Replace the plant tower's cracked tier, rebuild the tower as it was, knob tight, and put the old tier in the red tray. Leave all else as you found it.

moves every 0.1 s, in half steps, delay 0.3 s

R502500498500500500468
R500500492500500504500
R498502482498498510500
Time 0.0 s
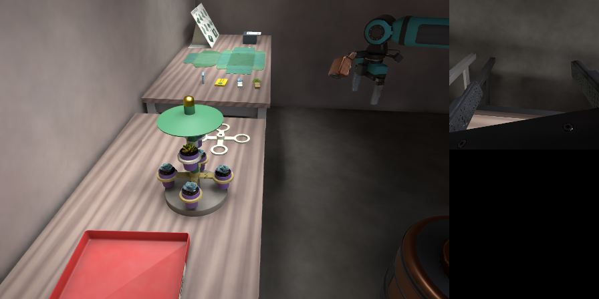C534 R627620512500600500521500402110

R496504462496494520500
R492506444494492530500
R488506428490490538500
R487506420488488542500
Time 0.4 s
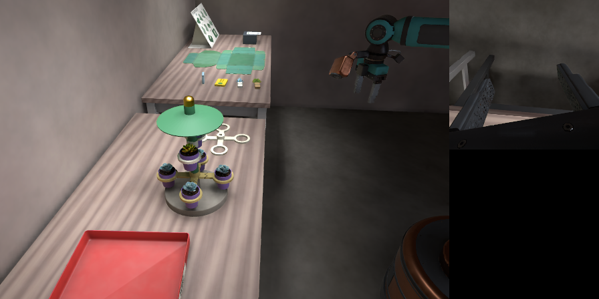C534 R626620510497600499522500402078

R487506416486486544500
R487506416486486544500
R487506414486488544500
R487506414484488544500
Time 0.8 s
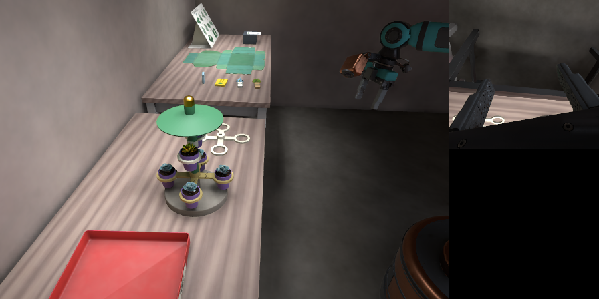C534 R624622498476597493528500404078

R489504414484488544500
R489502414482488544500
R489502414482488544500
R489502414480488542500
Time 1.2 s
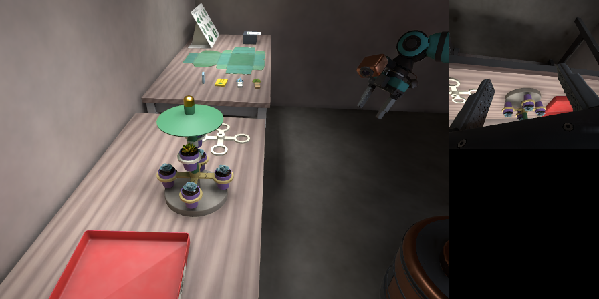C534 R621623483453586482536500407078

R491502414480486542500
R491500414478486542500
R493500416478488540500
R493500420478488538500
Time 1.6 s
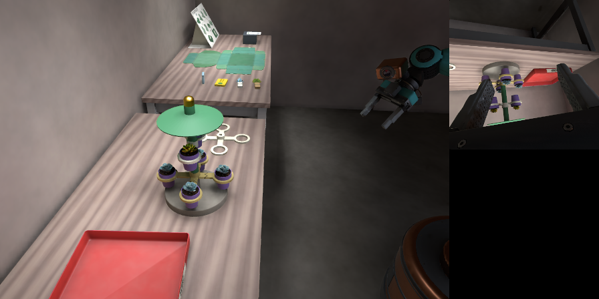C534 R619623469434569470542500409078

R494502432482490532500
R496502448486492526500
R500500468490494516500
R500500484
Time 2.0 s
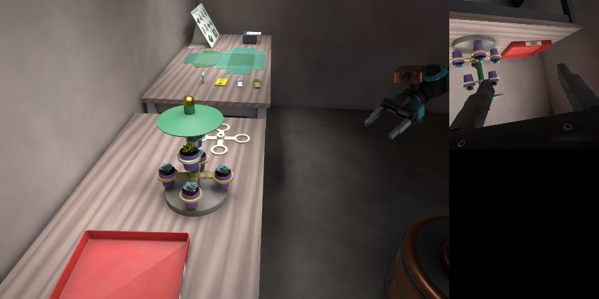C534 R617623454423547457549500413078

hold
hold
hold
hold
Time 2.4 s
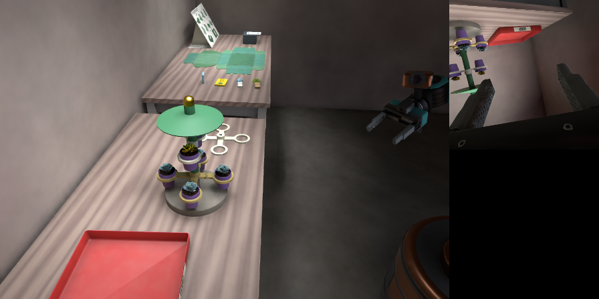C534 R616623448421538452552500414078

hold
R504502502
hold
hold
R504502500
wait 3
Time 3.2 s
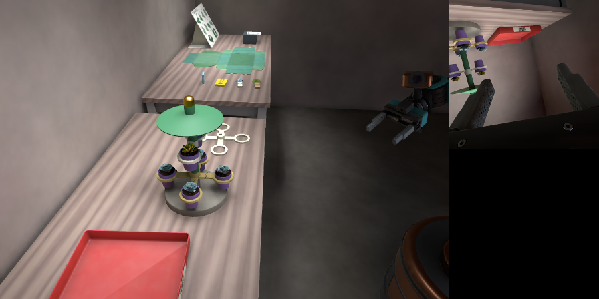C534 R616623449421538452552500415078

B501498500
B505494500
B510488500
B516481500
B521475500
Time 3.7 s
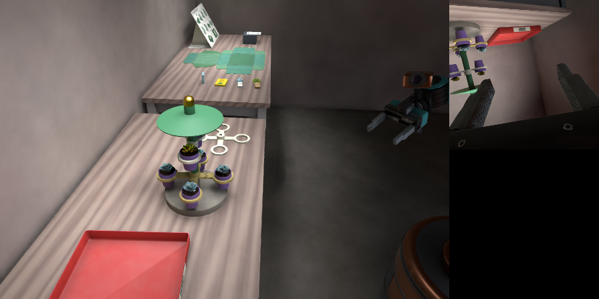C534 R617623449421538452552500414078

B525469500
B530464500
B534458500
B538454500
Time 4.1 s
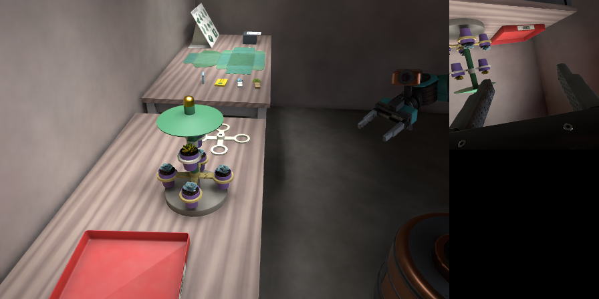C534 R610623454421538452552500414078

B540450500
B543448500
B545445500
B547443500
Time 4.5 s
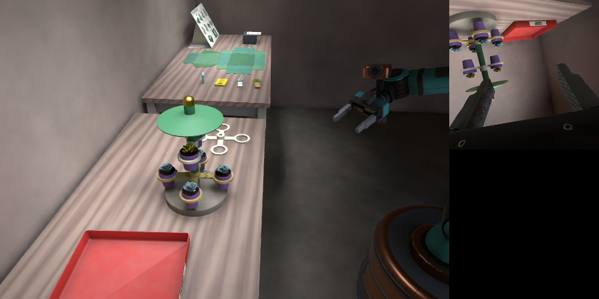C534 R593623467421538452552500414078

B548441501
B548441501
B548442500
R502500500 B547443500
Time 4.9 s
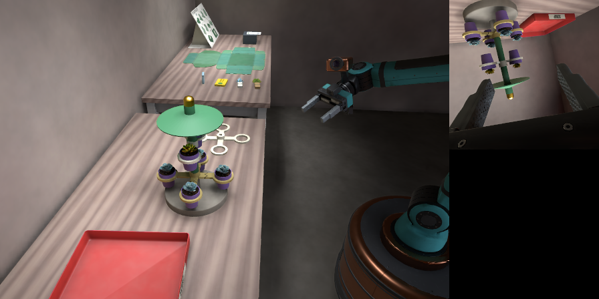C534 R570623485421538452552500414078

B546444500
B543447500
B541450500
B538454500
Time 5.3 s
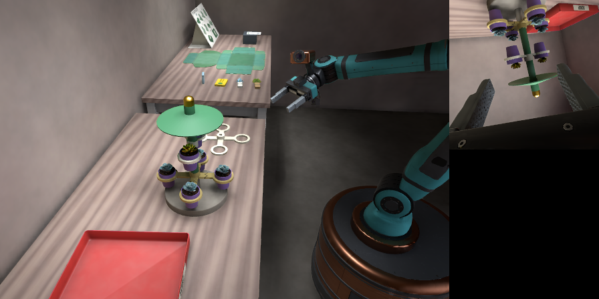C534 R546623504421538452552500415078

B534458500
B530463500
B526468500
B521474500
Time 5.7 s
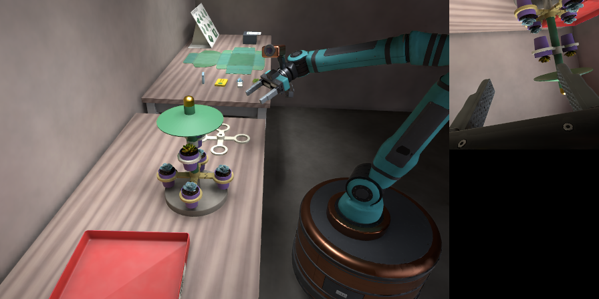C534 R525623521421538452552500415078

B516480500
B511487500
B506493500
hold
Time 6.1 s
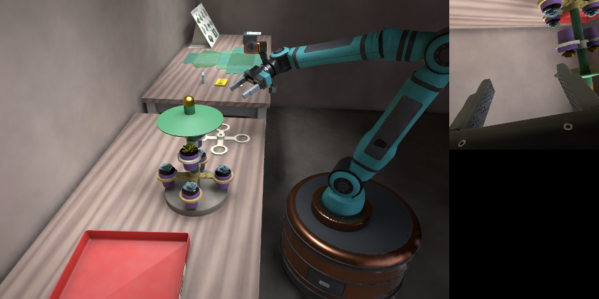C534 R511623532421538452552500415078

hold
hold
hold
R500502498
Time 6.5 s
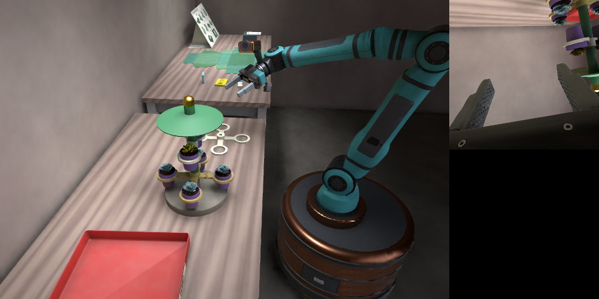C534 R507623535421538452552500415078

R494500492500494500500
R486500480500488500500
R472502464500476500500
R462502450500466500500
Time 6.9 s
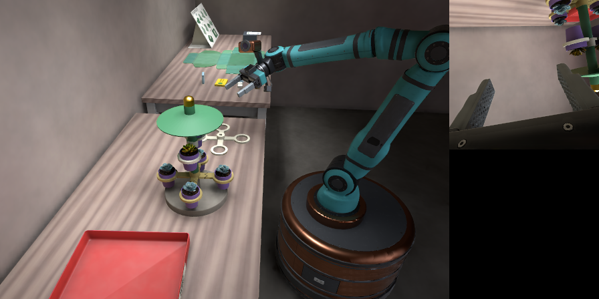C534 R507623534421538452552500415078

R452502438500458500500
R448502430500456500500
R447502422498454500500
R447502416498454500500
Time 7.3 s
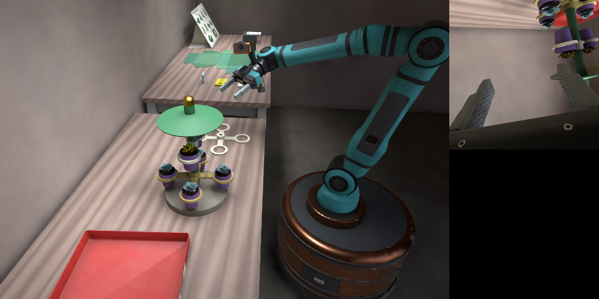C534 R502623528429538441564500423078

R447502408498452502500
R449504400498452502500
R451506398498452502500
R451506400500454500500
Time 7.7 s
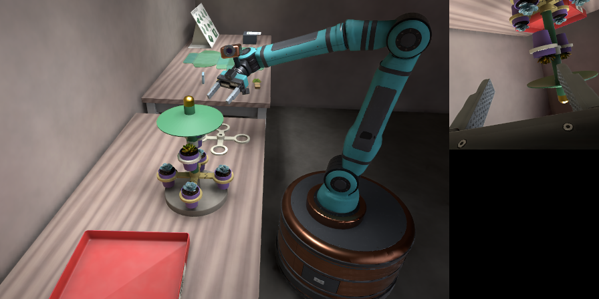C534 R492623514447538424582500443078

R453506410500454500500
R455504420500458500500
R464504436498466500500
R474504452498476500500
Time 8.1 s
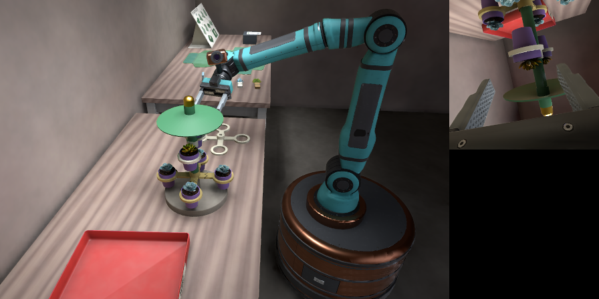C534 R483624497470538412595500468078

R488502472
hold
hold
hold
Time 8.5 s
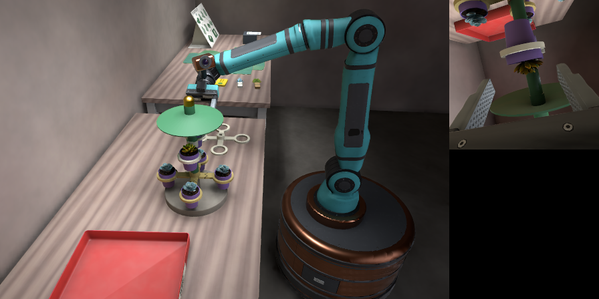C534 R477625486488538408599500487078

hold
R502508486
R500516468500498502500
R498526444
R494530432
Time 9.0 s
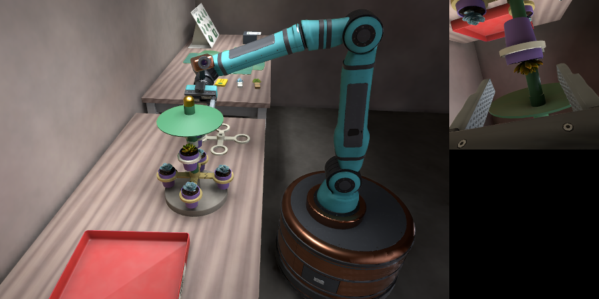C534 R476625486489537408599500487078

R496528436
R498520452
R500510474
hold
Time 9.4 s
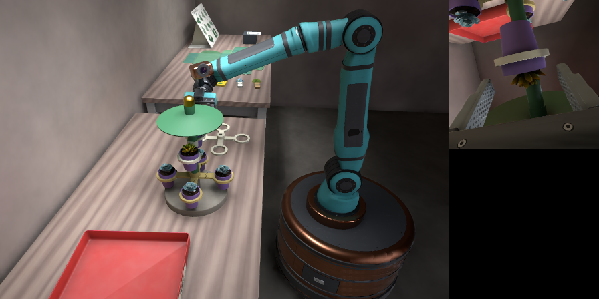C534 R475629476489537408599500488078

hold
R502502500500500500497
R502502500500500500496
R502502500500500500497
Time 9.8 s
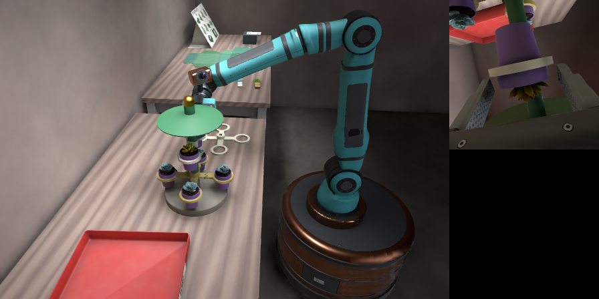C534 R475631472489537408599500488078

hold
R502500500500500500497
hold
R502500500500500500497
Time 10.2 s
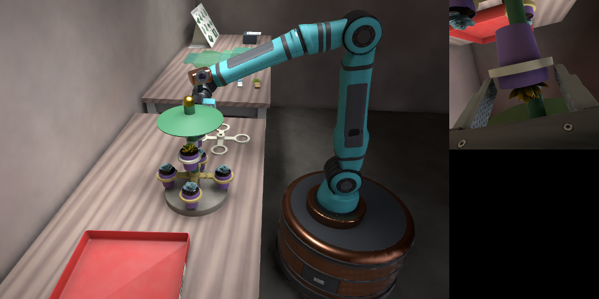C534 R475631472489537408599500488072

hold
R502500500500500500497
hold
R502500500500500500497
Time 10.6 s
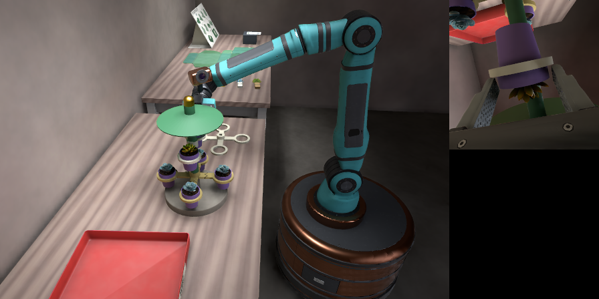C534 R475631472489537408599500488066

hold
R502500500500500500497
hold
R502502500500500500497
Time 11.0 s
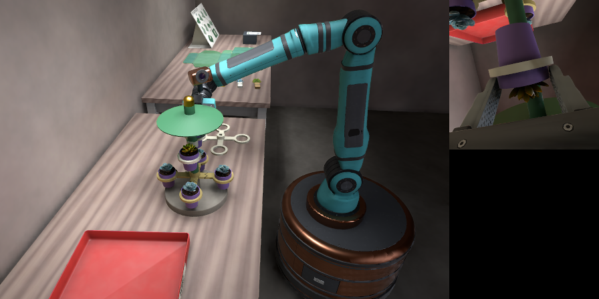C534 R475631472489537408599500488060

hold
hold
R502500498500500500496
R502502498500500500508
hold
R502502500
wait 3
R502496502494500502500
R502488502490500502500
R502476506482500502500
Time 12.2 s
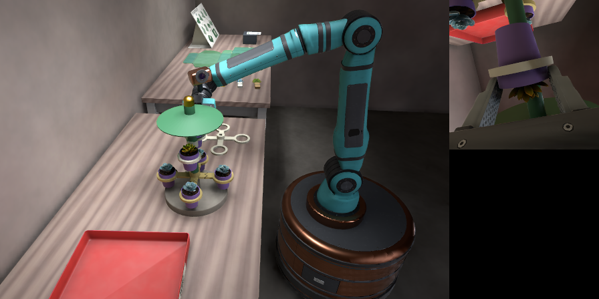C534 R475631472489537408599500488057

R502464508478500504500
R502456512474500504500
R504452514474500504500
R504454516478500502500
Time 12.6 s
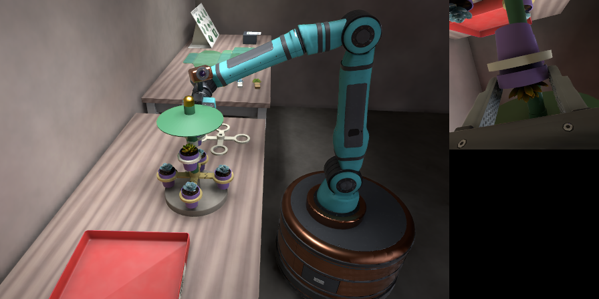C534 R475628472489531406599500488057

R504460514482500502500
R504472510488500502500
R504484508
hold
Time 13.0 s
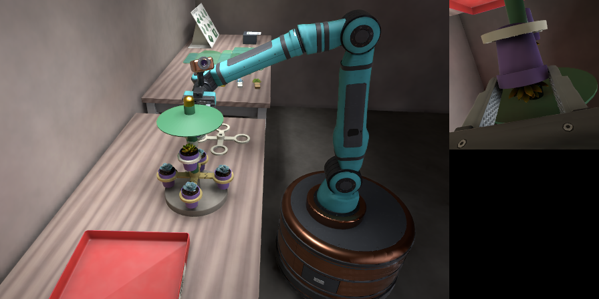C534 R475620475488517402599500488057

R502498502
hold
hold
R502502504512500498500
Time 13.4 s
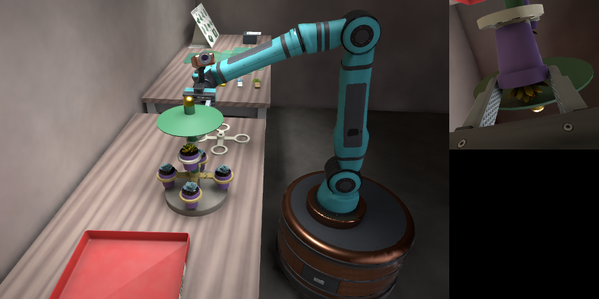C534 R475617476488513402599500488057

R504504508524500496500
R504506514538500496500
R506508520540500496500
R506506534530500496500
R508504548
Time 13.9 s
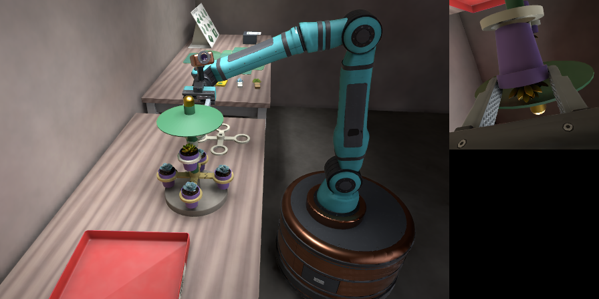C534 R475617477489521403599500488057

R508502560
R510504562
R514510552
R518520538
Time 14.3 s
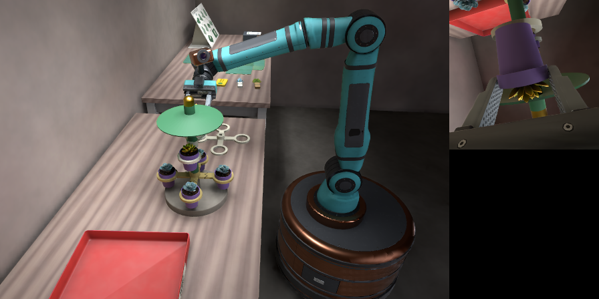C534 R476618483489537408599500488057

R528546522
R538572512
R550594502
R556604496
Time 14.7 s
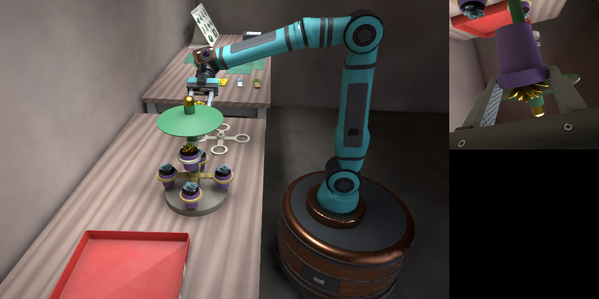C534 R478621492489537408599500488057

R558610492502500500500
R556614488
R554614488
R554612486
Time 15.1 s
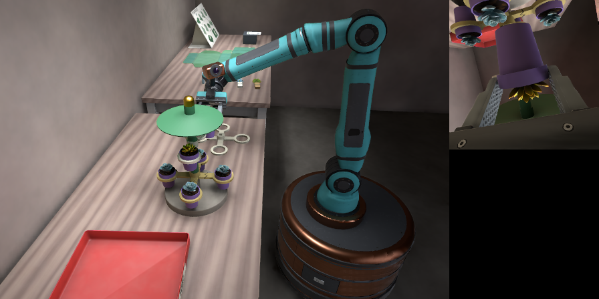C534 R486636493489536407599500488057

R552610488
R546602490
R532586494
R518564498
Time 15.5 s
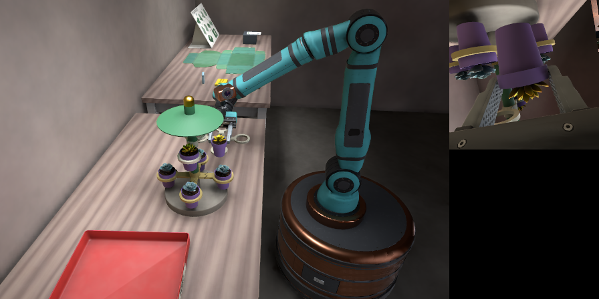C534 R496656490489537408599500488057

R508542500
R504526500
hold
hold
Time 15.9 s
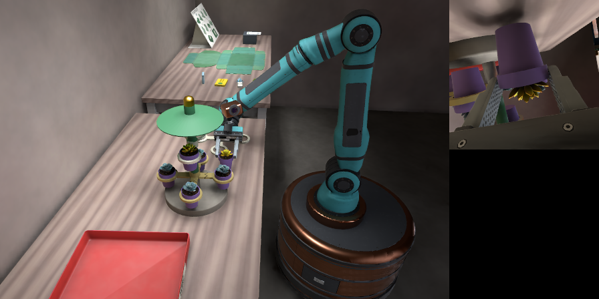C534 R501670489489537408599500488057

hold
R500502500500500500514
hold
hold
hold
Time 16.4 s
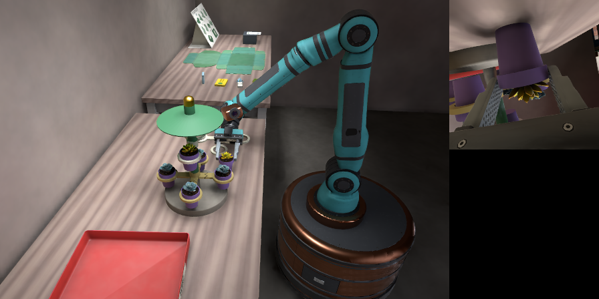C534 R501672489489537408599500488057

R504500502
R504494516
R506486534
R508476558
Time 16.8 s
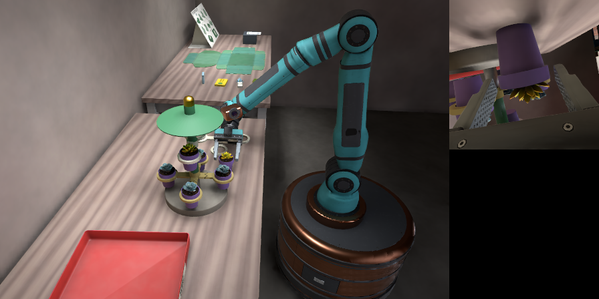C534 R501672490489537408599500488071

R512468576500502500500
R516450572500508500500
R516432556500516500506
R520406526500528500500
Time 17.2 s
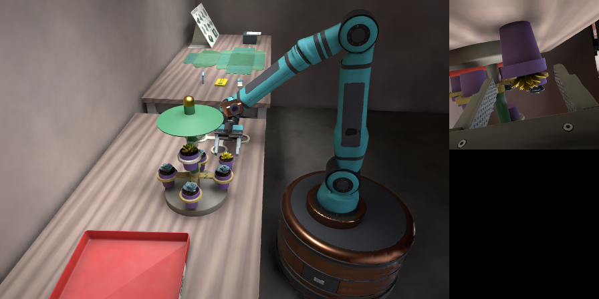C534 R501670496489537408599500488071

R522390504500538500500
R524380484502546500500
R524378474502548502500
R522380468500548502500
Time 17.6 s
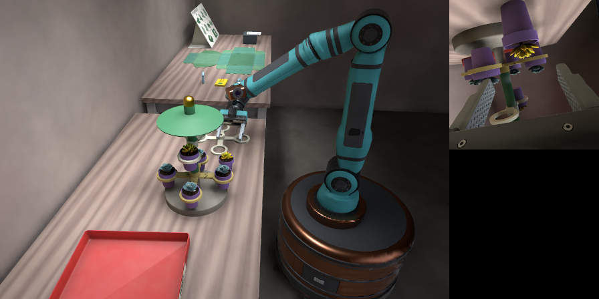C534 R504657505479537409597499477077

R522382466500548502500
R522386464500548502500
R524386462500548502500
R522390458500548502500
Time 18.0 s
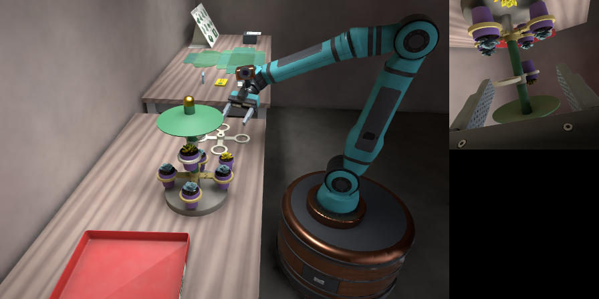C534 R508636501455538419587500451077

R520396458500548502500
R516406456500546502500
R516414458500544502500
R512428458500538502500
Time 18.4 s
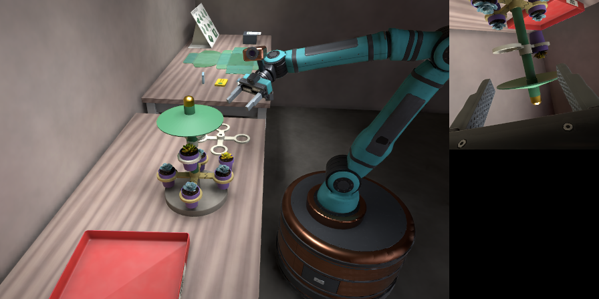C534 R511616494434538435570500428077

R510442462500534502500
R506454466500530500500
R504460468500526502500
R504464468500524502500
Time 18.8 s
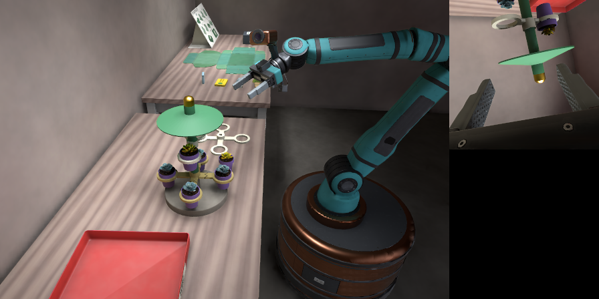C534 R514602487420538454550500413077

R502474468498520502500
R502476470498518500500
R500480470500518500500
R502480468500520500500
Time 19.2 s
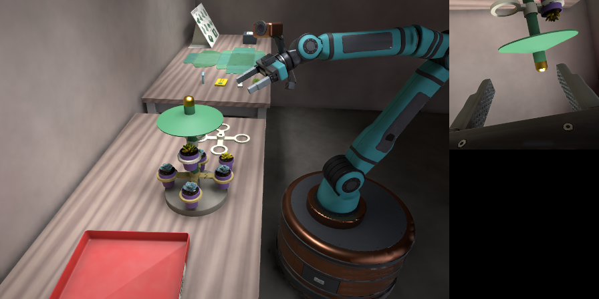C534 R515595481413538468535500406077

R500484464500522500500
R498484460500522500500
R496486458500524502500
R494490452500526502500
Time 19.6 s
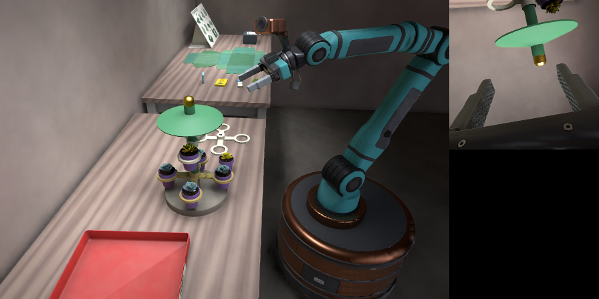C534 R515591476410538478524500403077

R492494442500530502500
R488500430500534500500
R483508420500538500500
R477514414500542502500
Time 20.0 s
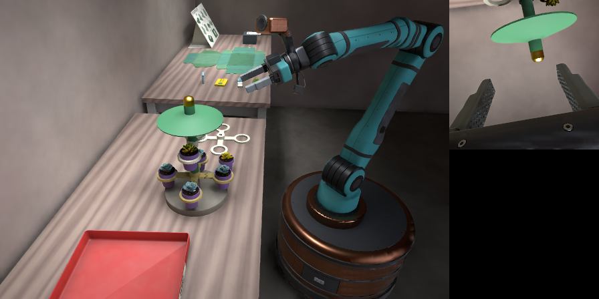C534 R514589468408538491510500400077

R473522416500546502500
R469530420500546502500
R464536430500548500500
R462540440500548500500
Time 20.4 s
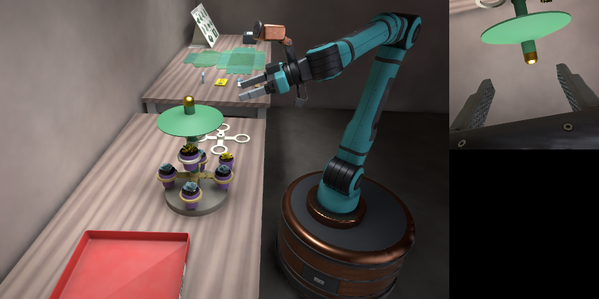C534 R511590454408538512487500401077

R458544448500548500500
R456548454500548500500
R452552458502548500500
R450554464502548500500
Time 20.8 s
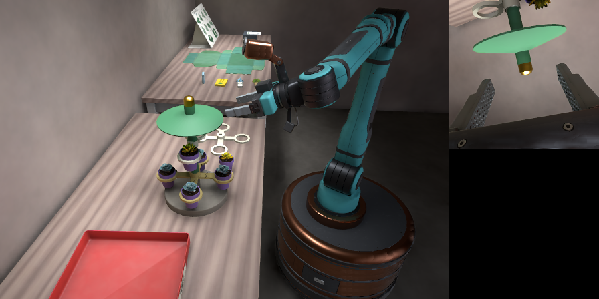C534 R504596442415537538459500409077

R448556468502548500500
R448558472500546500500
R446560476500546500500
R446560478500548500500
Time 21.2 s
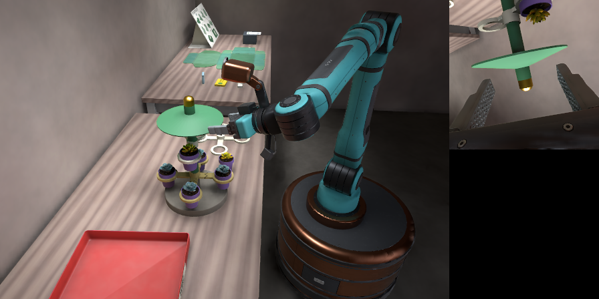C534 R496604435429537560435500424077

R446562482500548500500
R448562486500544500500
R454554498500536500500
R462542510500526500500
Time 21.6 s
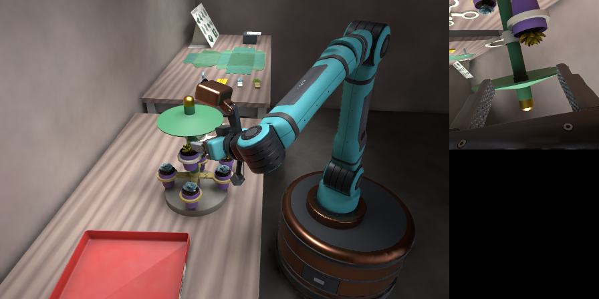C534 R486615430449538578416500445077

R476528516500516500500
hold
hold
hold
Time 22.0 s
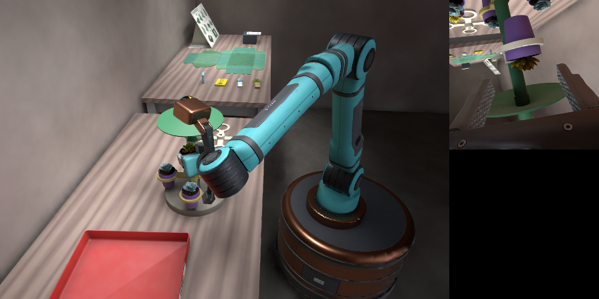C534 R478624429467538586407500464077

hold
hold
hold
R500500504
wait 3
R498506518
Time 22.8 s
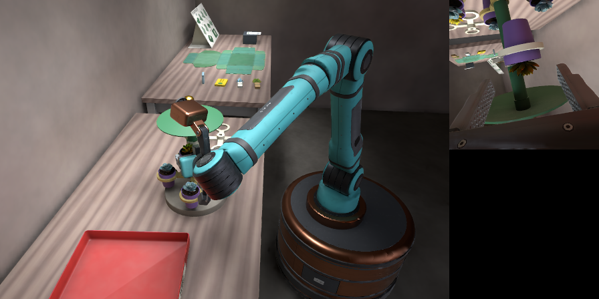C534 R477625430468538587406500466077

R492514534
R484524558
R478528568
R480526564
R486520548
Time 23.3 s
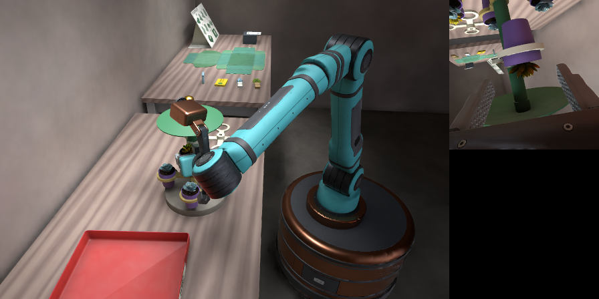C534 R476626433468538587406500466077

R494512526
hold
hold
R502500502500500500497
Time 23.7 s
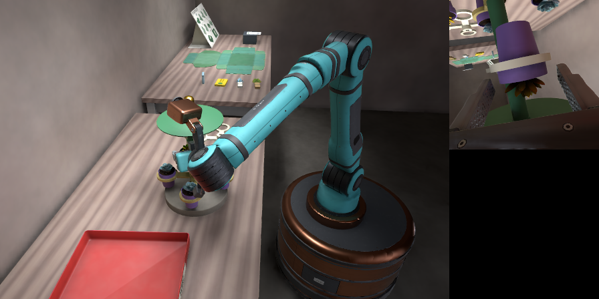C534 R473630443468538587406500466077

R502500502500500500496
hold
R502500502500500500497
hold
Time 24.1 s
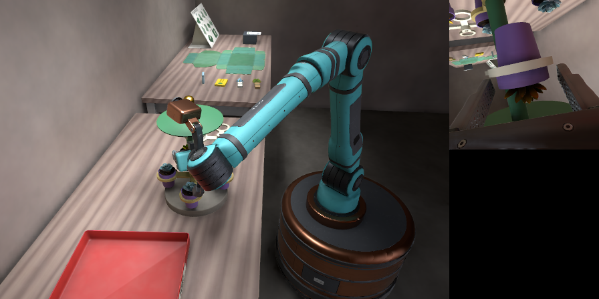C534 R472631444468538587406500466074

R502500502500500500497
hold
R502500502500500500497
hold
